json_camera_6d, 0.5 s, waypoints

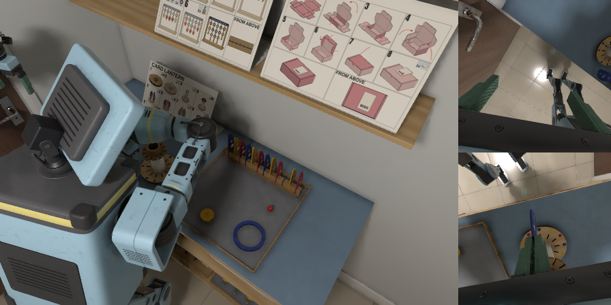R -390 32 1235, 0 65 76, -81 -45 38, 3. L -749 -228 1104, -1 65 76, 97 20 -16, 110. Base. Camera 1157, 0 -65 -76
{"right": {"position": [-0.390, 0.032, 1.235], "rotation": [-0.591, 0.614, -0.523, -0.807, -0.452, 0.380], "gripper": 0.003}, "left": {"position": [-0.749, -0.228, 1.104], "rotation": [0.257, -0.734, 0.628, 0.966, 0.204, -0.157], "gripper": 0.110}, "base": [0.000, 0.000, 0.000]}

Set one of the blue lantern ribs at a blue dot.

{"right": {"position": [-0.366, 0.016, 1.275], "rotation": [-0.592, 0.614, -0.523, -0.806, -0.456, 0.376], "gripper": 0.000}, "left": {"position": [-0.748, -0.228, 1.104], "rotation": [0.258, -0.736, 0.626, 0.966, 0.197, -0.167], "gripper": 0.110}, "base": [0.000, 0.000, 0.000]}
